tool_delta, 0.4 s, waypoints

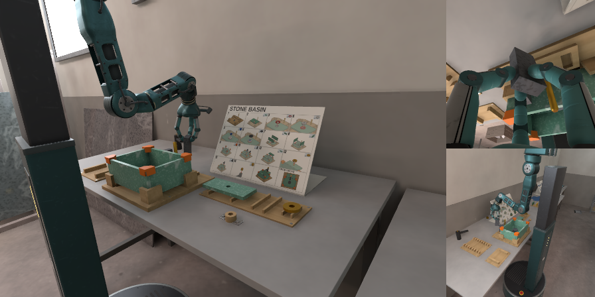R -168 240 1095, -13 99 -4, -12 -6 -99, 21, tips 0 -16 151, 18 10 152, -17 10 152. Base. Camera 383, -2 26 96, 100 7 0

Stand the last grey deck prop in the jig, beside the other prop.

R533594506496489552485t500512494i477490487m525491486 B500500500
